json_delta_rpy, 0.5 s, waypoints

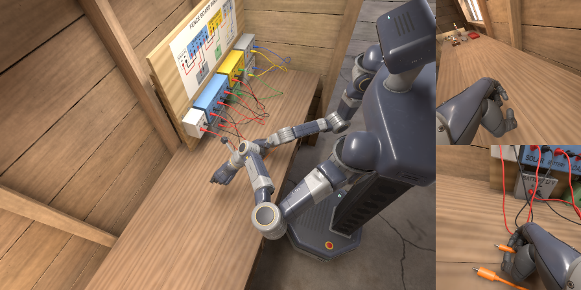R 463 59 -3, 14 41 -90, 95 -33 0, 3, tips 18 33 106, 18 58 108, 6 44 74, -10 40 66, -21 39 60. L 554 279 114, 42 -13 -90, -30 -95 0, 10, tips 18 -29 106, 17 -65 108, 7 -43 74, -10 -40 66, -21 -39 59. Base. Camera 202 652 1047, 37 -46 -81, -89 -43 -16

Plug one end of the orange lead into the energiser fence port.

{"right": {"position": {"x": -0.4, "y": 0.1, "z": -0.3}, "grip": 0.00, "thumb": {"thumb_x": 0.7, "thumb_y": 4.9, "thumb_z": -2.8}, "index": {"index_x": 1.2, "index_y": -4.8, "index_z": -2.7}, "middle": {"middle_x": 0.0, "middle_y": 0.1, "middle_z": -5.7}, "ring": {"ring_x": 0.0, "ring_y": 0.0, "ring_z": -4.7}, "little": {"little_x": 1.2, "little_y": 0.5, "little_z": -4.6}}, "left": {"position": {"x": 0.0, "y": 0.2, "z": 0.0}, "thumb": {"thumb_x": -0.1, "thumb_y": -0.3, "thumb_z": -0.5}, "index": {"index_x": -0.1, "index_y": 0.2, "index_z": 0.0}, "middle": {"middle_x": 0.0, "middle_y": -0.1, "middle_z": 0.2}, "ring": {"ring_x": 0.0, "ring_y": 0.1, "ring_z": -0.6}, "little": {"little_x": 0.2, "little_y": 0.0, "little_z": -0.9}}, "base": {"forward": -0.1, "left": 0.2, "turn_left": 0.0}}
